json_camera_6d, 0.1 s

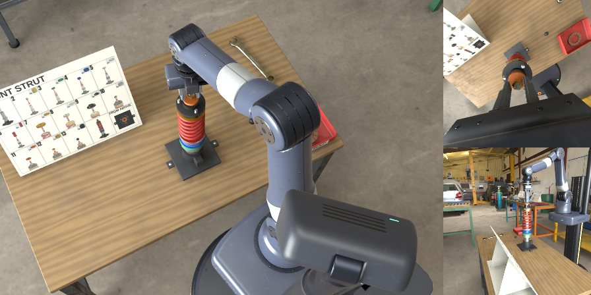R -80 -138 1334, -4 39 92, 98 -17 11, 28. Base. Camera 1584, 4 -39 -92
{"arm": {"position": [-0.080, -0.138, 1.334], "rotation": [-0.195, -0.905, 0.377, 0.980, -0.166, 0.109], "gripper": 0.028}, "base": [0.000, 0.000, 0.000]}

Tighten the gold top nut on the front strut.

{"arm": {"position": [-0.080, -0.137, 1.334], "rotation": [-0.196, -0.905, 0.377, 0.980, -0.167, 0.109], "gripper": 0.000}, "base": [0.000, 0.000, 0.000]}
